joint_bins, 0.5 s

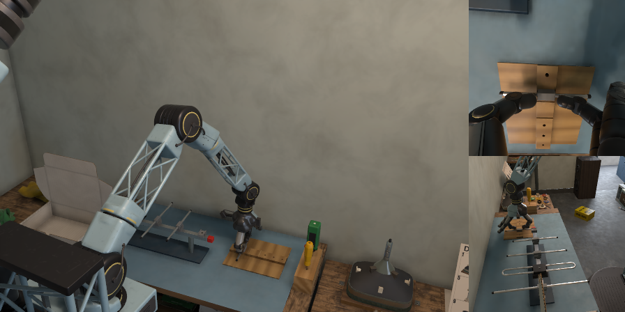R joints 0 52 -14 95 21 34 -33, 761 -124 820, 2 0 -100, 99 11 2, 34, tips 0 -30 158, 30 119 162, 0 28 160, -30 122 160. Torso joints 539. Camera -643 -759 2048, 79 39 -47, 45 -89 2

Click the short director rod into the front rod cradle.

127 129 128 128 128 126 128 55 128 129 128 128 128 128 128 127 128 128 128 128 128
